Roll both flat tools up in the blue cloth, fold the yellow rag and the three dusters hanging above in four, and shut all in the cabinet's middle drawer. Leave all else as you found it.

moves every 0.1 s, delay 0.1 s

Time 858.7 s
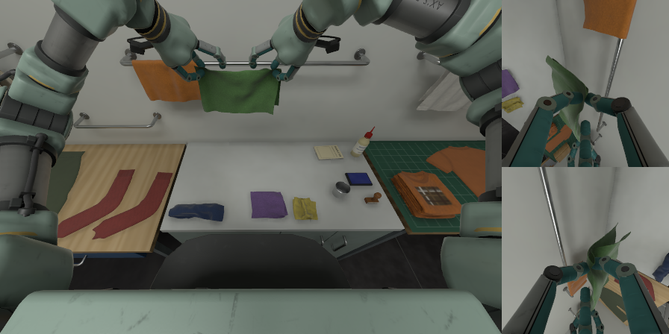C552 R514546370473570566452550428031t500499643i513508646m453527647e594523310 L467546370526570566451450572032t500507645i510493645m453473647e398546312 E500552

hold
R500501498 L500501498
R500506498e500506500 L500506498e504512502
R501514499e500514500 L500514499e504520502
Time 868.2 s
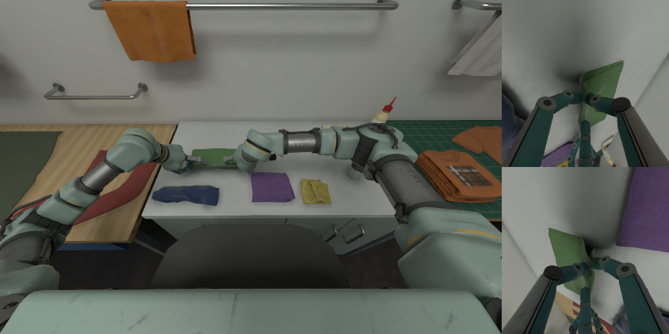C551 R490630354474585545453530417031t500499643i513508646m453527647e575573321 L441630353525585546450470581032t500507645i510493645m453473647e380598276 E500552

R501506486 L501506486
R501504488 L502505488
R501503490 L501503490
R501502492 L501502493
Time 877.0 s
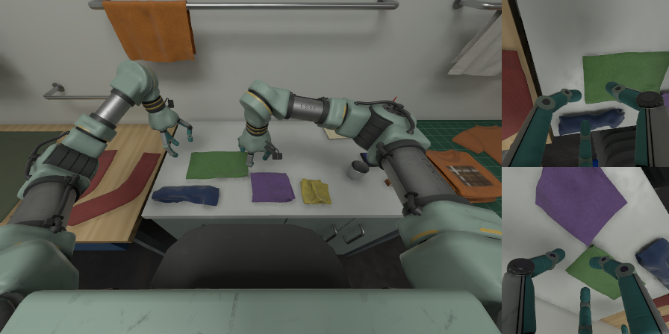C551 R502612346495599511402497481059t500457647i513508647m453527647e573561323 L431613366512599496588491547059t500543647i513492647m453473647e397575306 E500552

R501498499498506501500 L501497509501510502500
R501498499498505500500 L501498507500508502500
R501499499499504500500 L501498505500506502500
R501499499499503500500 L501498503
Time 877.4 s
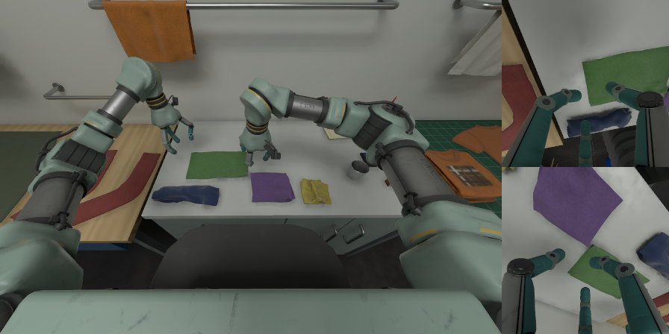C551 R502612346495599509401496488059t500457647i513508647m453527647e573561323 L431612369509599495592493538059t500543647i513492647m453473647e400575309 E500552

hold
L501498500501501500500
hold
hold
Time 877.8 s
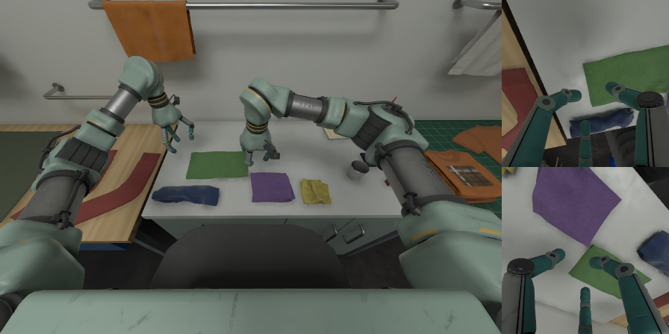C551 R502612346495599509401496489059t500457647i513508647m453527647e573561323 L431612370509599495593494536059t500543647i513492647m453473647e401575309 E500552

hold
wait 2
B499503496
B497511485
B494524470
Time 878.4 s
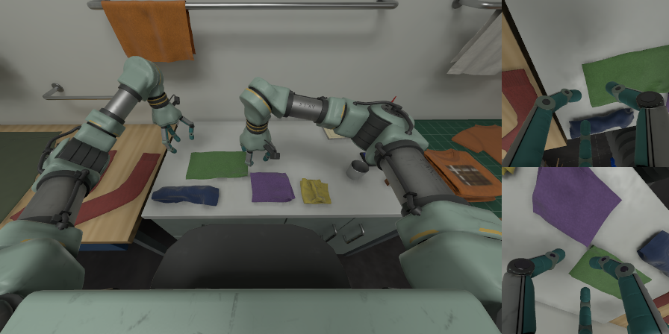C551 R503612346495599509401496490059t500457647i513508647m453527647e573561322 L432612370508600495593494535059t500543647i513492647m453473647e400575310 E500552

L498499498500500500500 B492537454
L495499497 B490548442
B489556433
B488560428
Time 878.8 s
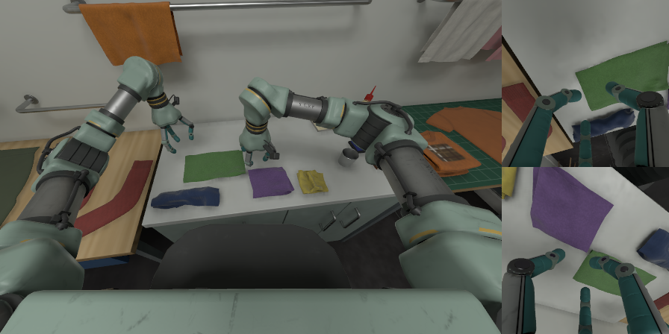C552 R502612345495599509400496495059t500457647i513508647m453527647e571561319 L432612372508600495595494531059t500543647i513492647m453473647e398574314 E500552

B489560427
B490557430
B490551437
B491542448
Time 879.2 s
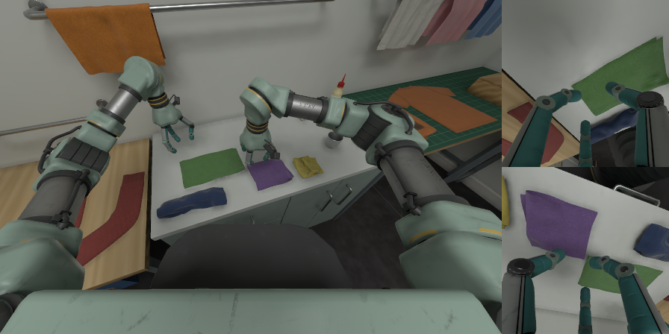C552 R502610346495599509400496493059t500457647i513508647m453527647e573559323 L432610372509599495594494533059t500543647i513492647m453473647e401572312 E500552

B493530462
B496517479
hold
hold
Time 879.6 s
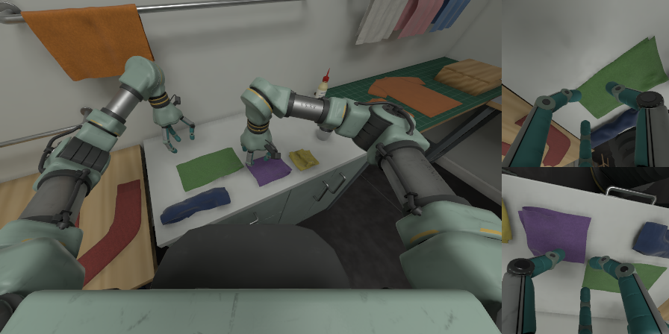C551 R503610347495599509401496490059t500457647i513508647m453527647e574559324 L432610372509599495593494535059t500543647i513492647m453473647e402572312 E500552

hold
hold
hold
hold
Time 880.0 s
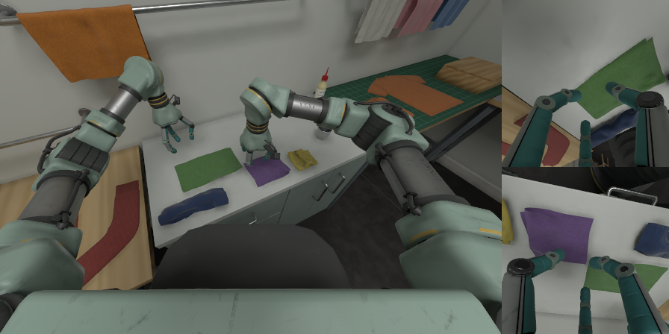C552 R502610346495599509401496489059t500457647i513508647m453527647e573559324 L431610370508600495593494536059t500543647i513492647m453473647e401573310 E500552

hold
hold
hold
hold
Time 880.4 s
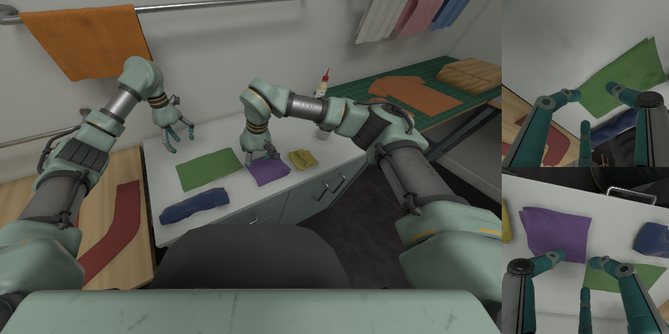C552 R503610347495599509401496489059t500457647i513508647m453527647e574559324 L432610370509600495593494536059t500543647i513492647m453473647e402573310 E500552

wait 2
Li497502500m507504500
Lm503501502
Li497502500m503501502
Li497502500m503502502
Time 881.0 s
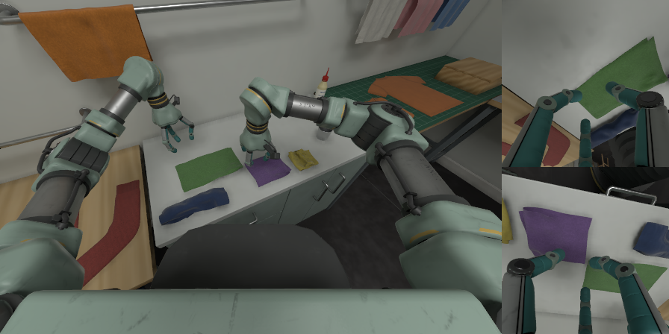C552 R503610346495599509401496489059t500457647i513508647m453527647e574559324 L432610370509600495593494536055t500543647i511494647m456475648e402573310 E500552

Lm503502502
hold
Lm503502501
Lm504502501
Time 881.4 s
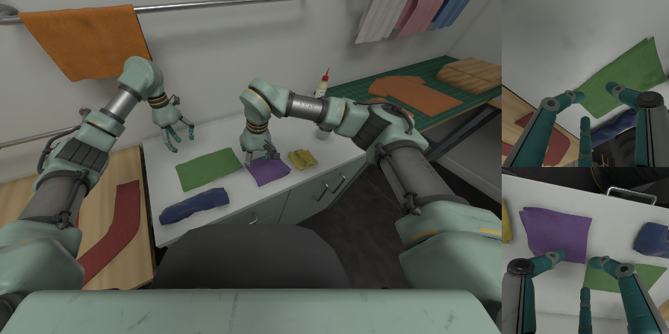C552 R503610346495599509401496489059t500457647i513508647m453527647e574559324 L432610370509600495593494536051t500543647i509495647m459476650e401573310 E500552

Lm505503501
Lm505503501
Lm505503500
Lm506503500
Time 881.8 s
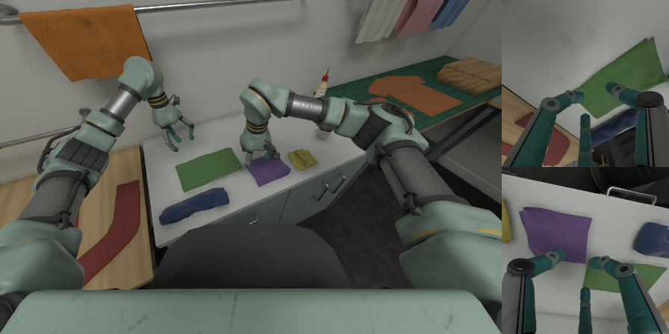C552 R503610346495599509401496489059t500457647i513508647m453527647e574559324 L432610370509600495593494536046t500543647i509495647m465480651e401573310 E500552

Lm506503500
Lm506503500
Ri497498500m507496500 Lm506503500
Rm503499502 Lm506504499
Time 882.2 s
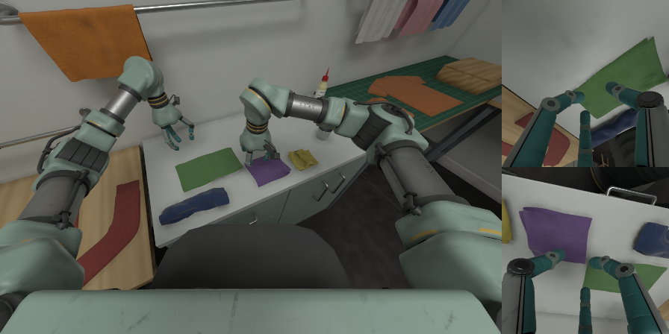C552 R503610346495599509401496489059t500457647i513508647m453527647e574559324 L432610370509600495593494536042t500543647i509495647m471483651e401573310 E500552

Ri497498500m503499502 Lm506504499
Ri497498500m503498502 Lm506504499
Lm505503499
Rm503498502 Lm505503499
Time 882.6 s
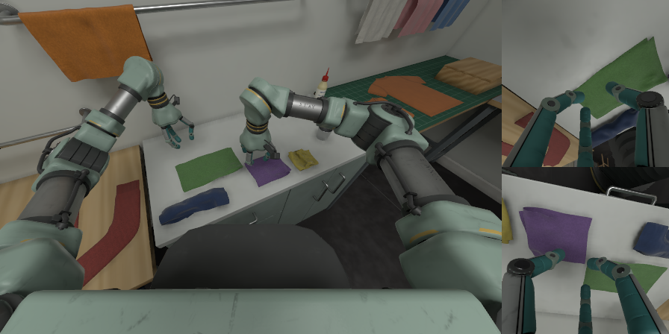C552 R503610346495599509401496489053t500457647i509506647m458524649e574559324 L432610370509600495593494536036t500543647i509495647m478487650e401573310 E500552

Rm503498502 Lm505503499
Rm504498501 Lm505503499
Rm505497501 Lm505503499
Rm506497500 Lm505503499
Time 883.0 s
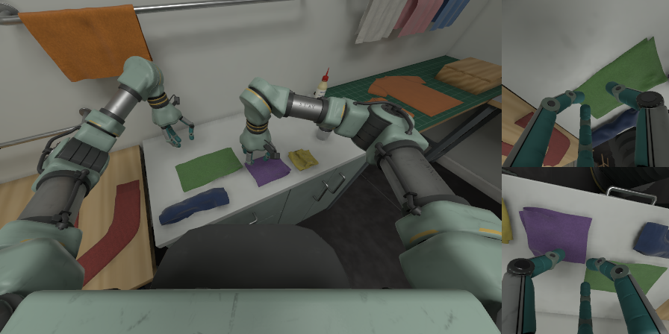C552 R503610346495599509401496489048t500457647i508505647m463522651e574559324 L432610370509600495593494536031t500543647i509495647m485491649e401573310 E500552

Rm506497500 Lm505503499
Rm506497500 Lm505503498
Rm506497500
Rm506497500
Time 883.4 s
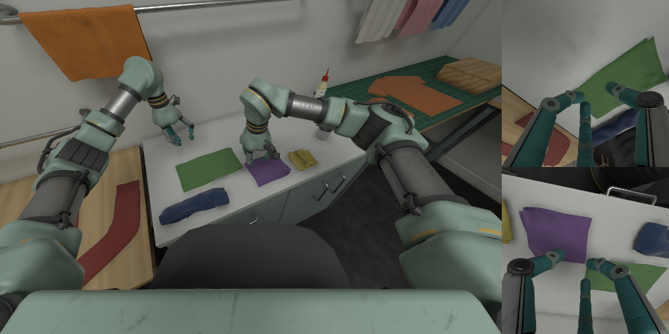C552 R503610346495599509401496489043t500457647i508505647m470518651e574559324 L432610370509600495593494536027t500543647i509495647m490494647e401573310 E500552

Rm506496500
Rm506496499
Rm506496499
Rm506496499
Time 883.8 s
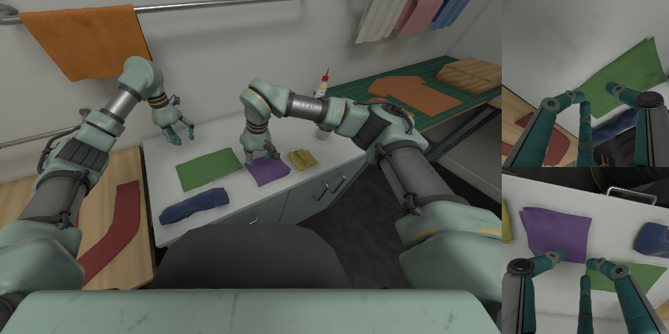C552 R503610346495599509401496489038t500457647i508505647m476514651e574559324 L432610370509600495593494536026t500543647i509495647m491495647e401573310 E500552

Rm506497499
Rm506497499
Rm506497499
Rm506497499
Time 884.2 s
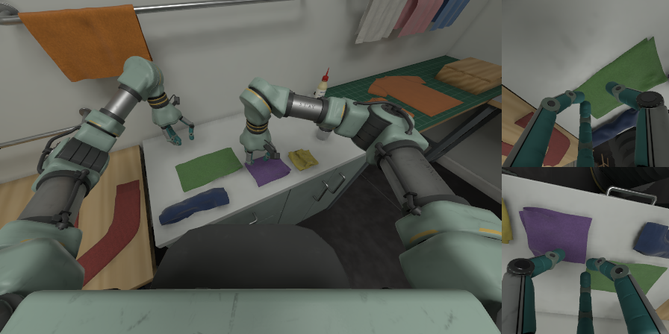C552 R503610346495599509401496489032t500457647i508505647m484510649e574559324 L432610370509600495593494536026t500543647i509495647m491495647e401573310 E500552

Rm506496498
R500500499
R496500499500498500500m504497498 L504499498
R490501498501496500500 L507501498500499500500
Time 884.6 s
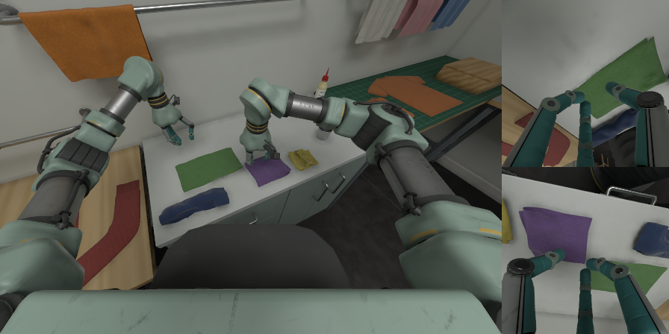C552 R503610346495599509401496489028t500457647i508505647m489506648e574559324 L432610370509600495593494536026t500543647i509495647m491495647e401573310 E500552

R482502498501493500500 L512504498499498501500
R475504498501491499500 L515506498498497501500
R470506498501489499500 L518508498498497501500
R467508498501488499500 L518509498498496501500
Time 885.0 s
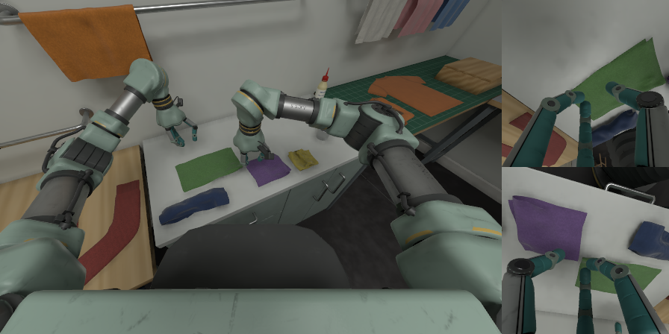C552 R495612346495599509402497480026t500457647i508505647m491505647e567560325 L436612370508599494592495539026t500543647i509495647m491495647e404573311 E500552

R467509498502488499500 L518510498498496501500
R467510497502488499500 L517511497498496501500
R468511497502487499500 L516511497498496501500
R468511497502487500500 L513512496498496501500
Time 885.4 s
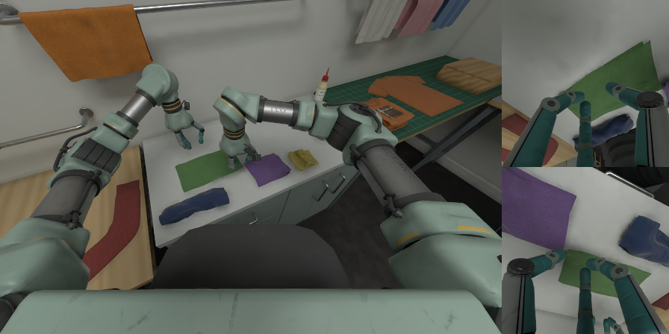C552 R484616346495599510406499467026t500457647i508505647m491505647e556560326 L441616369507599492590497543026t500543647i509495647m491495647e407575312 E500552

R469512497501487499500 L511513496498496501500
R469513496502488500500 L510513496499496501500
R470514496501491500500 L508513495499497501500
R471515496501494500500 L506513495499498501500
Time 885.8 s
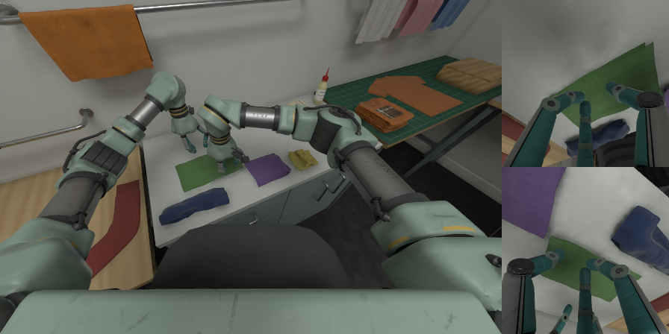C552 R474620345494599511411500454026t500457647i508505647m491505647e546562325 L444621369507599490588499547026t500543647i509495647m491495647e409578312 E500552

R471516496 L504514494
R472517495 L503515495500499501500
R474517495 L503515495
R477517496 L503515495
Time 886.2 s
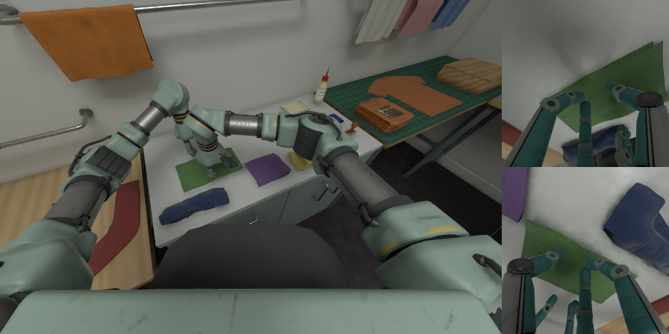C552 R465626344494599511412500452026t500457647i508505647m491505647e537566323 L445627367506599490588500548026t500543647i509495647m491495647e410582311 E500552

R482514496 L503511496500500500500
R487510497 L502508497
R493505497
hold
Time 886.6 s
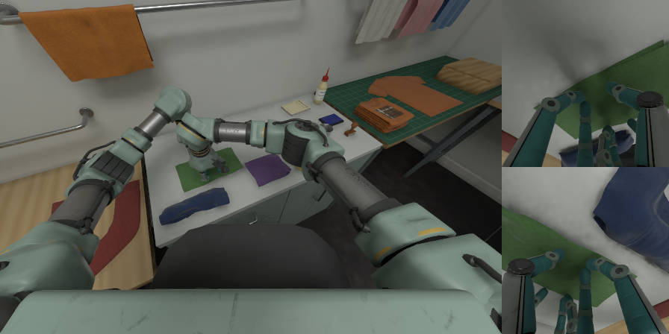C552 R459630343494599511412500452026t500457647i508505647m491505647e531568321 L446630367506599489588500548026t500543647i509495647m491495647e411584310 E500552

hold
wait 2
R501500499 L501499499
R501501499 L501501499
R501502499 L501502499
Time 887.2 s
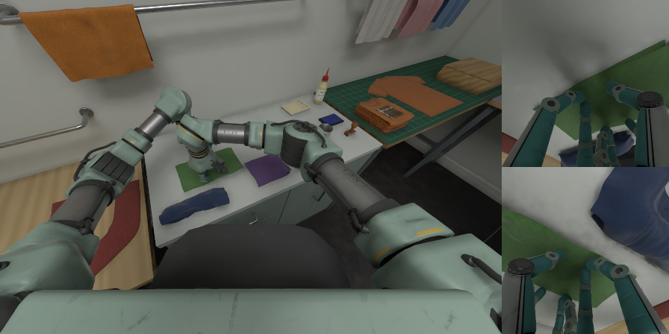C552 R459631343494599511412500452026t500457647i508505647m491505647e531569321 L446631367506599489588500548026t500543647i509495647m491495647e411584310 E500552

R501503499 L501503499
R501504499 L501504498
R501504499 L501504498
R501504499 L501504498
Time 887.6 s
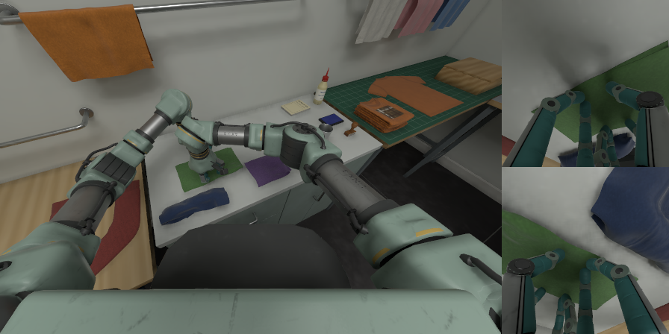C552 R459633343494599511412500452026t500457647i508505647m491505647e531570320 L446632367506599489588500548026t500543647i509495647m491495647e411586310 E500552

R501504499 L501504499
R501503499 L501503499
R501503499 L501503499
hold
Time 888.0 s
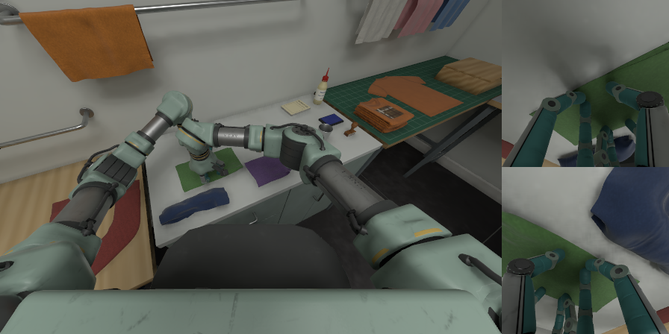C552 R459633343494599511412500452025t500457647i507504646m491505647e531571320 L446633367506599490588500548025t500543647i507496646m491495647e412586310 E500552

hold
hold
Lt500494500
hold
Lt500494500
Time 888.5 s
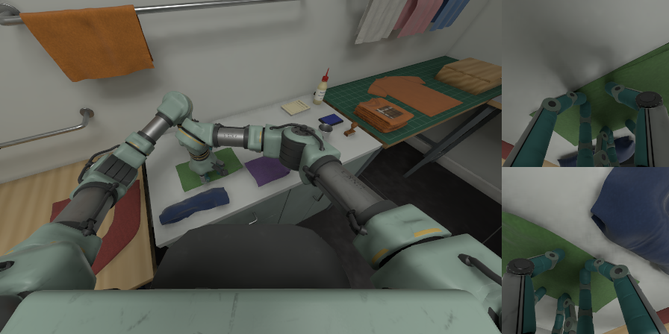C552 R459634344494599511412500452025t500457647i507504646m491505647e530571321 L446634367506599490588500548022t500539647i506496645m491495646e412587310 E500552

Lt500494499
Lt500494499
hold
Lt500498500
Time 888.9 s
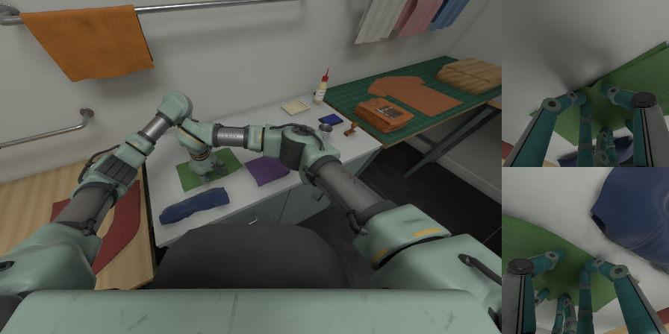C552 R459634344494599511412500452025t500457647i507504646m491505647e530571321 L446634367506599490588500548017t500533646i506496645m491495646e412587310 E500552

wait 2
Rt500503501
Rt500502502
Rt500503501
Rt500504501
Rt500505500
Rt500505500
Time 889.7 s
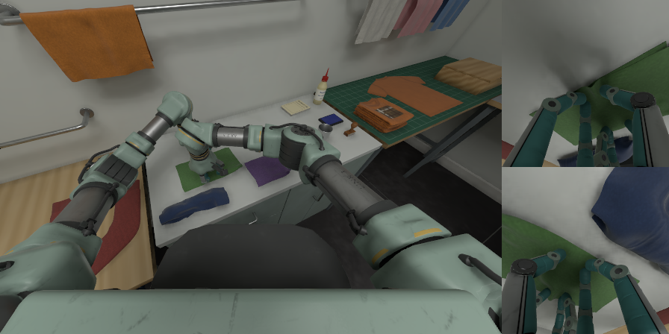C552 R457635345495599512412501452024t500459648i507505646m491505647e528572322 L444635368506599490588500548017t500533646i506496645m491495646e410588311 E500552

Rt500505500
Rt500505500
Rt500505500
Rt500505500
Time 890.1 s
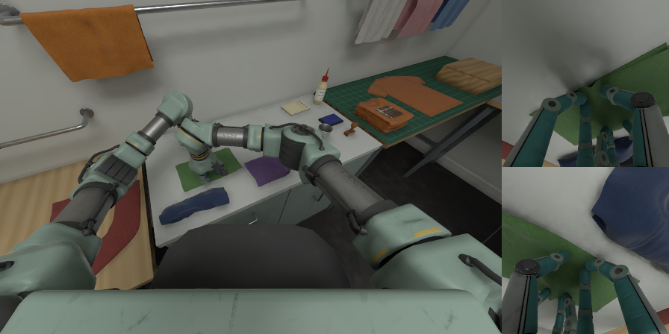C552 R457635345495599512412501452021t500464648i507505646m491505647e528572321 L444635368506599490588500548017t500533646i506496645m491495646e410588311 E500552

Rt500505500
Rt500505500
Rt500505500
Rt500505500
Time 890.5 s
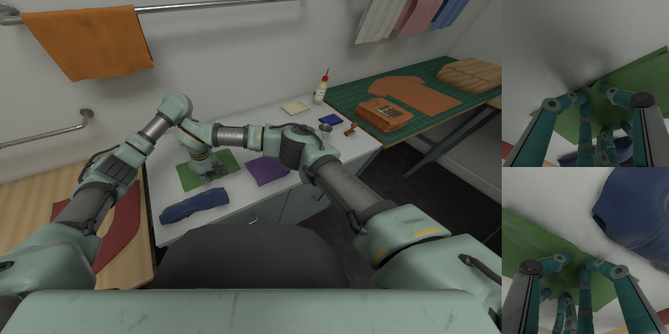C552 R457635345495599512412501452018t500468648i507505646m491505647e528572321 L444635368506599490588500548017t500533646i506496645m491495646e410588311 E500552

Rt500505500
Rt500505499
Rt500506499
hold
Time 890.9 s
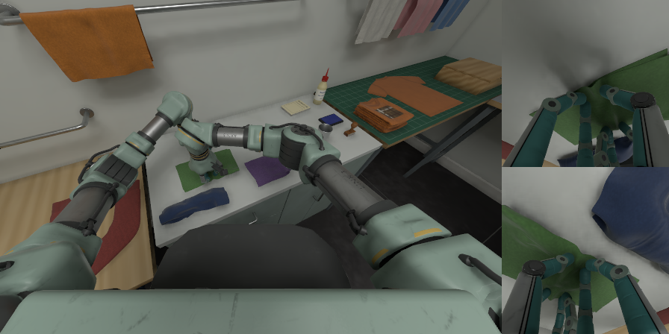C552 R457635345495599512412501452015t500473647i507505646m491505647e528572321 L444635368506599490588500548017t500533646i506496645m491495646e410588311 E500552

Rt500505500 Lt500498501
Rt500505500 Lt500497501
Rt500505499 Lt500497501
Lt500497501
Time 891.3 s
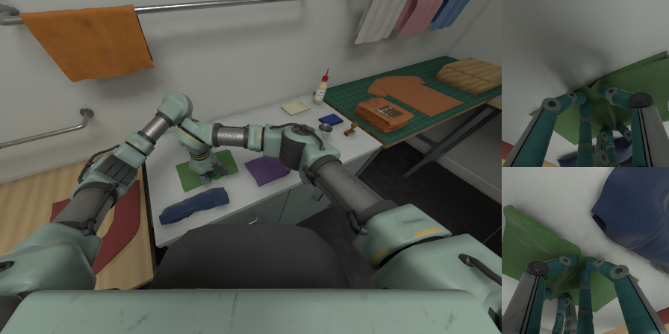C552 R457635345495599511412501452011t500478647i507505646m491505647e529572321 L444635368506599490588499548016t500531647i506496645m491495646e410588311 E500552

Lt500497501
Lt500496500
Lt500496500
hold
Lt500496500
hold
Lt500496500
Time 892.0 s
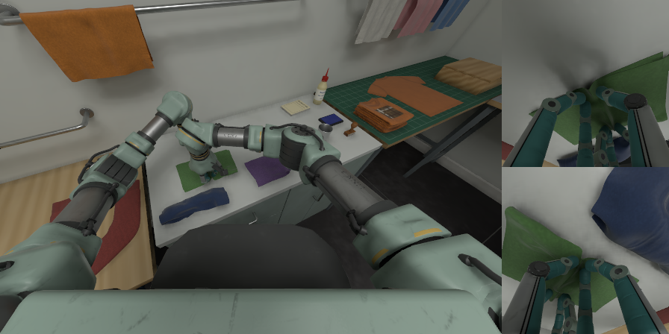C552 R457635344494599511412500452010t500480646i506505646m491505647e529572321 L444635368507599490588499548013t500526648i506495646m491495646e410588311 E500552

Lt500496500
Lt500496500
Lt500496500
Lt500496500
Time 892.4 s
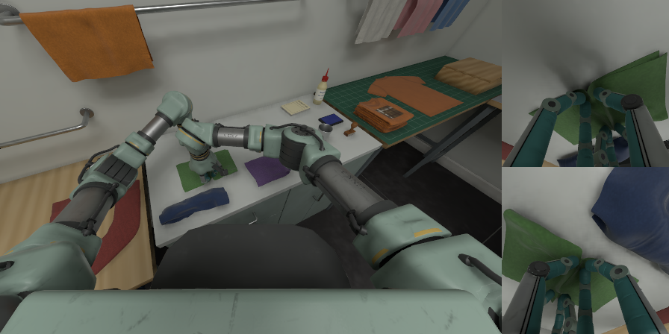C552 R457635345494599511412500452010t500480646i506505646m491505647e529572321 L444635368507599490588499548011t500522648i506495646m491495646e410588311 E500552

Lt500496500
Lt500496500
Rt500502501 Lt500495499
Rt500503500 Lt500495499
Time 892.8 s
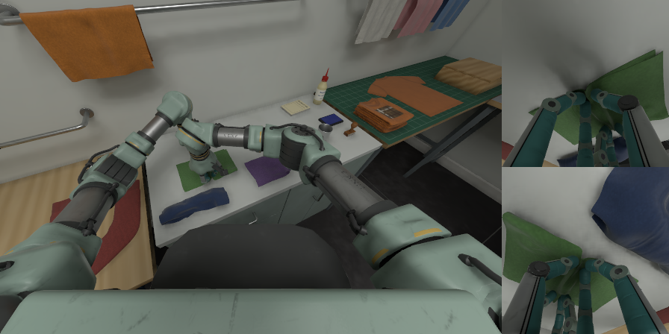C552 R457635345494599511412500452010t500480646i506505646m491505647e529572321 L444635368506599490588499548007t500517648i506495646m491495646e410588311 E500552

Rt500503500 Lt500495499
Rt500504500 Lt500495499
Lt500495499
Rt500504500 Lt500494498
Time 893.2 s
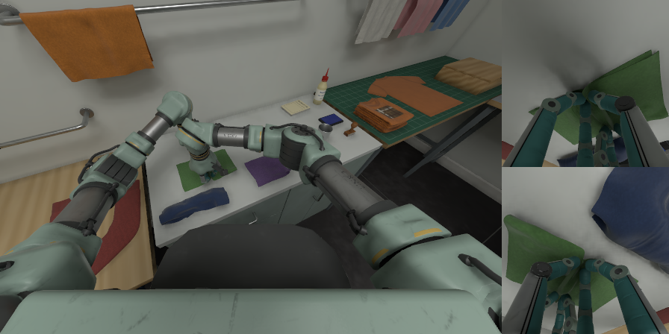C552 R457635345494599511412500452008t500483647i506505646m491505647e529572321 L444635368506599490588499548005t500513647i506495646m491495647e410588311 E500552

Rt500504500 Lt500494498
Rt500504500 Lt500494498
Rt500505499 Lt500494498
Rt500506498 Lt500493497
Rt500506498
Rt500506498 Lt500493497
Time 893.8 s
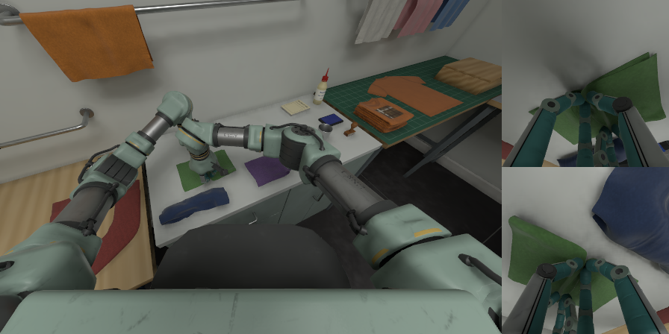C552 R457635345494599511412500452005t500488647i507506646m491506647e529572321 L444635368506599490588499548004t500511647i506494646m491494647e410588311 E500552

Rt500506498
Rt500506498
Rt500507497 Lt500493497
Rt500501500i497496500m504497500 Lt500499500i498504501m504503500
hold
Ri501498500m505496499 Li503501501m505504500
Rt500501499m506496499 Lt500499499m506504499
